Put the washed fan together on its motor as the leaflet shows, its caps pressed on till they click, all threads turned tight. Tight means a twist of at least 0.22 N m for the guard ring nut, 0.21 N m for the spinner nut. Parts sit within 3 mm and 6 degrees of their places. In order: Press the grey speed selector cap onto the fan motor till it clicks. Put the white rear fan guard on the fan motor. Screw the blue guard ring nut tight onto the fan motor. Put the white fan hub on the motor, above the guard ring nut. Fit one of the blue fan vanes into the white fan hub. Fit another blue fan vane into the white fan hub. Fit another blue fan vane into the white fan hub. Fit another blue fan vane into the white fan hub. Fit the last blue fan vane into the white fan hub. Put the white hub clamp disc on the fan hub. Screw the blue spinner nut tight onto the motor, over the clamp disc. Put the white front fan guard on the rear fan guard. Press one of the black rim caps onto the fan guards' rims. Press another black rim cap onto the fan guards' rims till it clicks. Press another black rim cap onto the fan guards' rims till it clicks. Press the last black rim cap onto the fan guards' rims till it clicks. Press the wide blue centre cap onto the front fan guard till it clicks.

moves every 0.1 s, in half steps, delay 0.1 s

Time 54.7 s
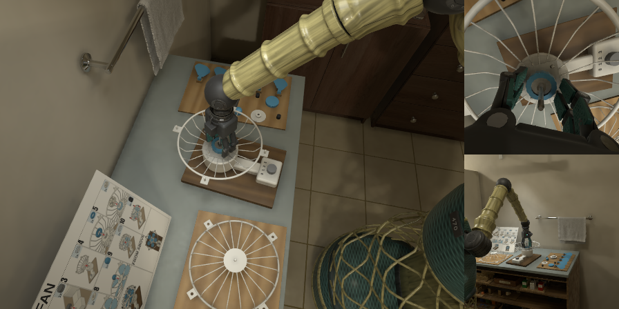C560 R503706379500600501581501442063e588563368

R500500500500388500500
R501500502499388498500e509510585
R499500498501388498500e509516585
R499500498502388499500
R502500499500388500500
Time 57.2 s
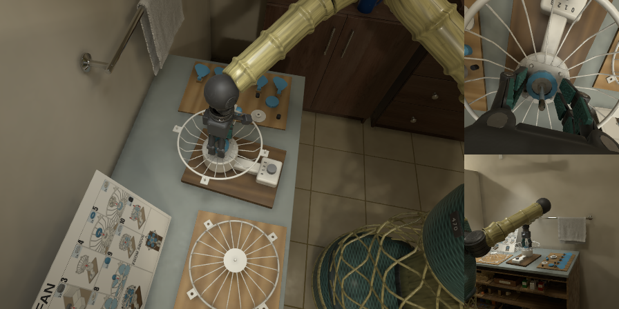C560 R503706379500600500478500402063e596604440

R499500498500496500500
hold
R500500500500500500460
R502500499500500500460
R502500499500500500460
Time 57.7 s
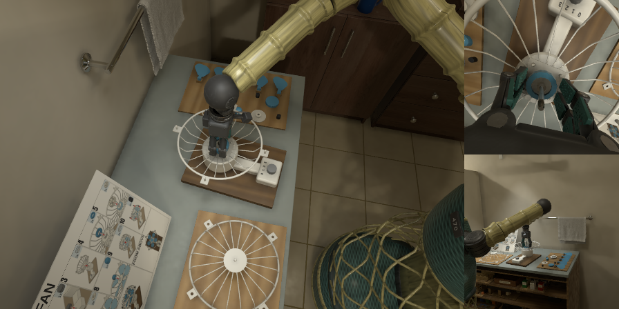C560 R503706378500600500480500402053e596604440

R500498500500500500490
R500498500500506500490
R500498500500540500490
R500500500500580500500e498480488
R500500500500600500500
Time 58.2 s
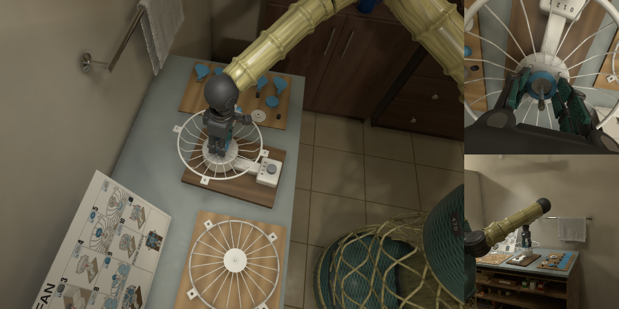C560 R503706378500600500452500412053e596602439

R500500500501604502500e498470480
R500500500501604502500
R500500500499606502500e499468477
R502500499499608502500
R502500499499608502500e500464473
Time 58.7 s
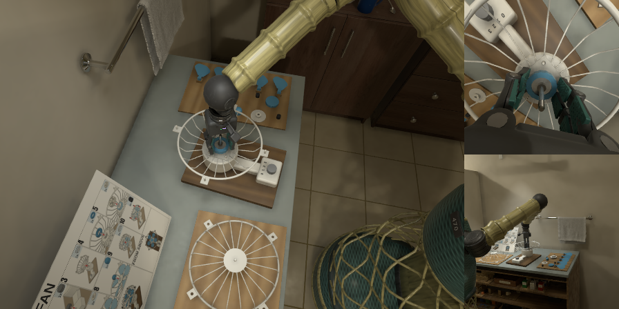C560 R503707378500600500400500493053e595593432

R502498499501608502500
R502498499501608502500e498462465
R502498499501608502500
R502498499501610502500
R502498499500614500500e495456447
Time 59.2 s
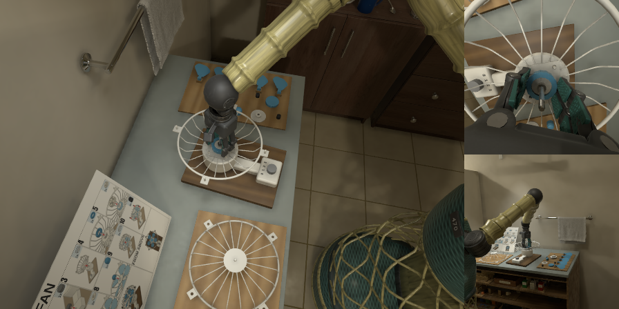C560 R502707379500600500442500582053e594583422

R502498499502614499500
R502498499502612499500e492460440
R502498499500614500500
R502498499500614500500
R502498499500614500500e493464427
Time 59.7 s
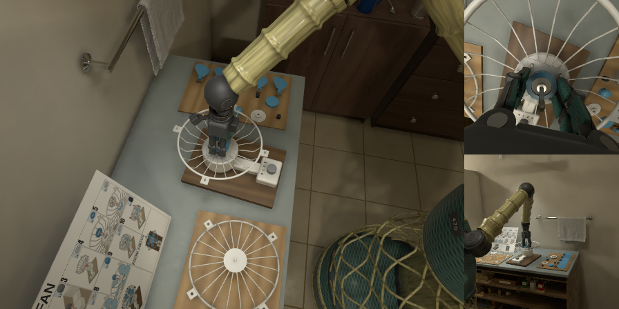C560 R502707379500600500545500590053e592572405

R502498499500614500500
R502498499500614500500
R501498498500614500500e491474421
R501498498501614502500
R502498499501612502500
